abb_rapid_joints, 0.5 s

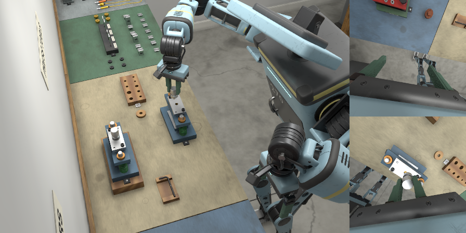R joints 135 45 -107 107 -73 86 -168, 464 -216 1076, 1 0 -100, 74 -67 0, 27. L joints 145 72 -92 109 112 -115 42, 376 398 1204, 0 0 -100, 0 -100 0, 110. Torso joints 458. Base. Camera 747 845 2060, -18 -67 -72, -95 29 -4
T_ROB_R: MoveAbsJ [135.3,44.8,-107.0,107.4,-73.1,85.7,-168.3], vmax, fine, tool0;
T_ROB_R: g_MoveTo 26.8;
T_ROB_L: MoveAbsJ [145.5,71.9,-92.5,108.8,112.0,-115.4,41.8], vmax, fine, tool0;
T_ROB_L: g_MoveTo 110.0;
Set_torso [457.7];
Set_base [0.0,0.0,0.0];

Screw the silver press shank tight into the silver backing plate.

T_ROB_R: MoveAbsJ [134.0,45.0,-107.4,109.6,-74.7,84.0,-168.8], vmax, fine, tool0;
T_ROB_R: g_MoveTo 0.3;
T_ROB_L: MoveAbsJ [145.6,71.9,-92.4,108.8,112.1,-115.5,41.8], vmax, fine, tool0;
Set_base [0.2,-0.1,0.0];
